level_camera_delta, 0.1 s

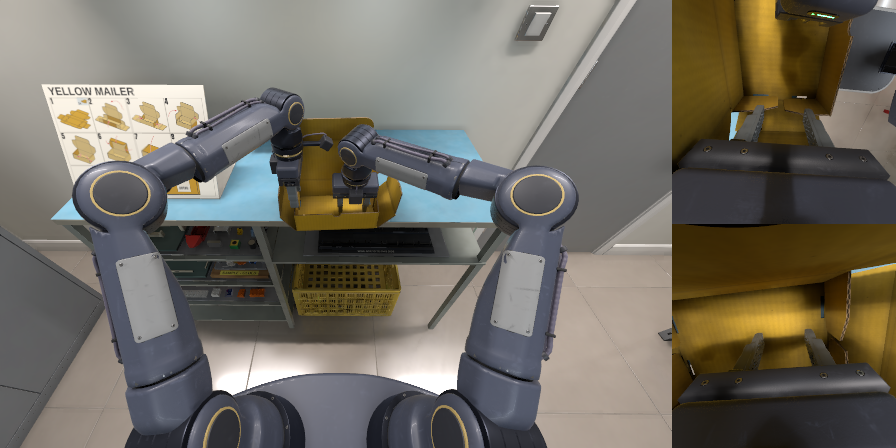R 46 519 517, -1 98 18, 100 0 2, 56. L -106 462 506, 1 100 -3, 2 -3 -100, 54. Base. Head 0 49. Camera 535, 0 75 66, 100 0 0

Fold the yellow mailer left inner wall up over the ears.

R500508499499499500501 L502508505500498500486 E500500
